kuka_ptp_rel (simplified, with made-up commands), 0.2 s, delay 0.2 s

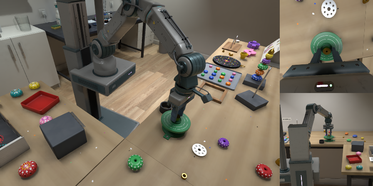R joints 16 40 -13 77 9 63 168, 611 -244 75, 1 -1 -100, -30 -95 0, 37. Torso joints 451. Camera 675 -731 525, -35 72 -60, 88 47 6

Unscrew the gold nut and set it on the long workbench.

PTP_REL {A1 -0.05, A2 0.02, A3 -0.04, A4 -0.03, A5 0.03, A6 0.02, A7 0.26}
GRIP(0.5)
